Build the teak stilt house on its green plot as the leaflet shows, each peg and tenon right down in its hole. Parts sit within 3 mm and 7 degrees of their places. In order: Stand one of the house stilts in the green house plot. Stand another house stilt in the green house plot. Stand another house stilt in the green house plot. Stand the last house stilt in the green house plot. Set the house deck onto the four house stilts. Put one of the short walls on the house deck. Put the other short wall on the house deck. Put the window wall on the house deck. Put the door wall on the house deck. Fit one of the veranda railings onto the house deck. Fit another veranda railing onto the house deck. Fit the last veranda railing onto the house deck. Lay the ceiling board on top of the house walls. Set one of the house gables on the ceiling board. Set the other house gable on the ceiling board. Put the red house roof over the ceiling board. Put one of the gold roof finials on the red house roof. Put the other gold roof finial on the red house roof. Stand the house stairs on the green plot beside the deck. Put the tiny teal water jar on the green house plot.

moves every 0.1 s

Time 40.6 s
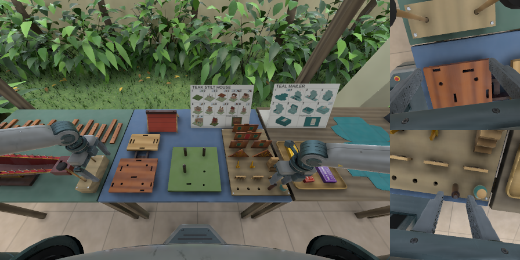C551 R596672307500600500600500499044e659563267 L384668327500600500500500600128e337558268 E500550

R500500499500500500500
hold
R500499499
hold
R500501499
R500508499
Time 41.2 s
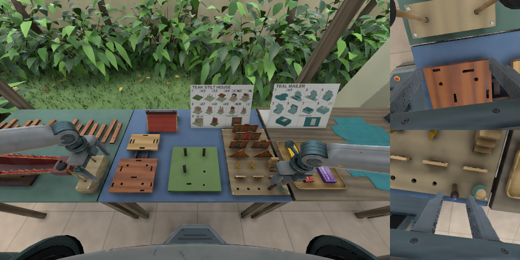C551 R596672307500600500600500499044e659563267 L384668326500600500500500600128e337558268 E500550

R500517499
R500524500
R500528500500499500500
R500526500e493510514
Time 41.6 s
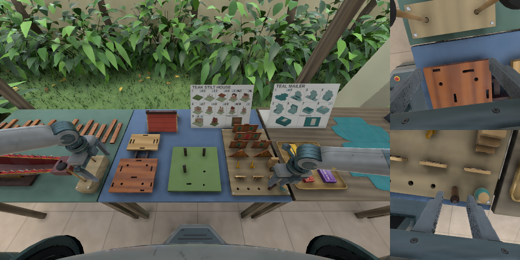C551 R596678307500600500600500499044e658566270 L384668326500600500500500600128e337558268 E500550

R500522499e494508512
R500513499
R500506499
hold
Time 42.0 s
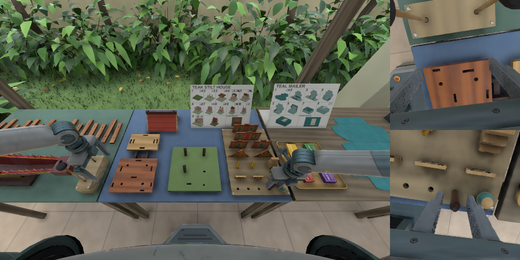C551 R596685307500600500600500500044e656568273 L384668326500600500500500600128e337558268 E500550

R500499499500500500460
R500499499500500500460
R500499499500500500473
hold
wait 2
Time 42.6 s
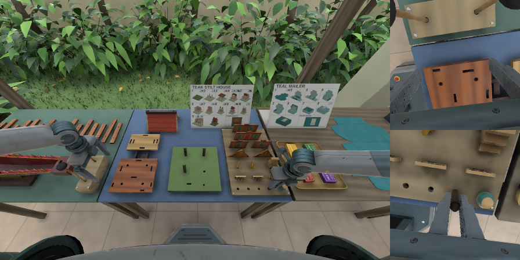C551 R596685307500600500600500500016e656568273 L384668326500600500500500600128e337558268 E500550

R501489499
R499478500
R493468502
R484464503
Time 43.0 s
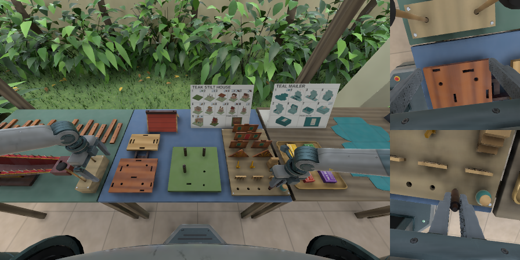C551 R596681307500600500600500500016e657566271 L384668326500600500500500600128e337558268 E500550

R467467508
R452474512e480497544
R439484516500500500500
R434491517
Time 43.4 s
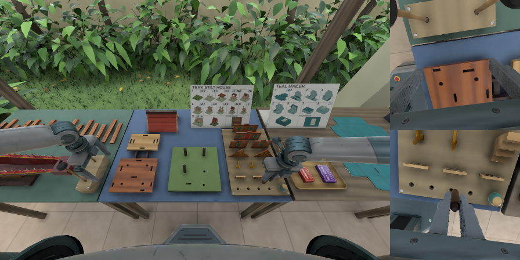C551 R582670312500600500600500500016e652565283 L384668327500600500500500600128e337558269 E500550

R432497517
R432500517e449514563
R433501517e446513559
R433501518e444513554
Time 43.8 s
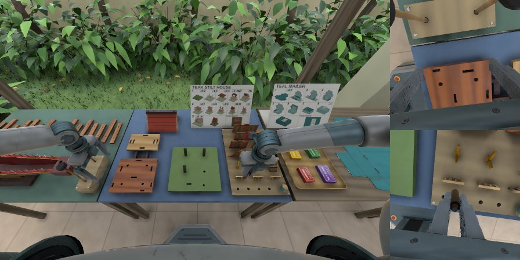C551 R562670317500600500600500500016e636569304 L384668326500600500500500600128e337558268 E500550

R433501517500501501500e441513549
R432502517e439512545
R432504517
R433506517
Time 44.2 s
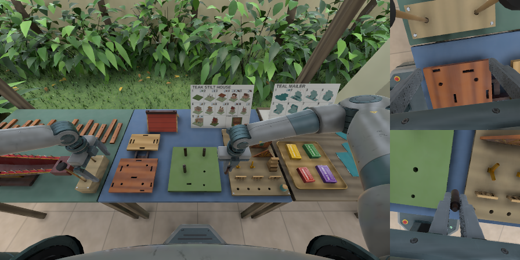C551 R536671324500600500600500499016e616573320 L384668326500600500500500600128e338558268 E500550

R436510516
R442514515
R456518511
R472519507
